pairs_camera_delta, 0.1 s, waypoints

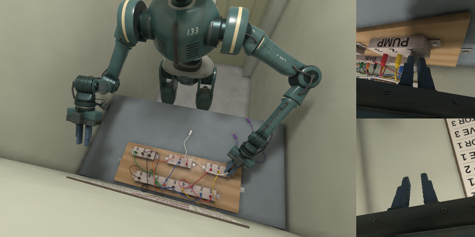R -351 86 631, -16 97 18, 97 18 -16, 22. L 238 253 808, -47 78 42, 72 61 -34, 9. Base. Camera 906, -6 -43 -90

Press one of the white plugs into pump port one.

R: position x=+1 y=+1 z=+0 rotation rx=+0.1 ry=+0.0 rz=+0.0 | L: position x=+6 y=+4 z=+23 rotation rx=+2.8 ry=+1.9 rz=-0.8 grip=-9 | base forward=+0 left=+0 turn_left=+0.0
